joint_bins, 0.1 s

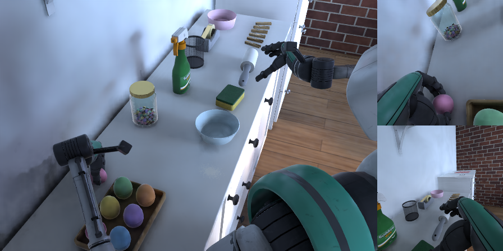R joints 100 50 -90 120 -164 74 -48, 628 -99 972, 65 41 -64, 72 -62 32, 96, tips 15 -8 124, 21 103 125, 4 102 125, -12 102 122, -28 102 103. L joints 23 52 10 98 62 -76 -14, 542 439 818, 0 1 -100, -97 25 0, 34, tips 15 -21 124, 24 -69 125, 6 -71 125, -10 -40 65, -21 -39 59. Torso joints 163. Camera -112 463 1529, 68 -30 -67, -40 -92 0

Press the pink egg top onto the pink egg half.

128 128 128 128 128 128 128 253 128 128 128 128 128 128 128 128 128 128 128 128 128 128 128 128 128 128 128 128 128 128 47 128 127 128 128 129 127 128 129 127 128 128 127 128 128 127 128
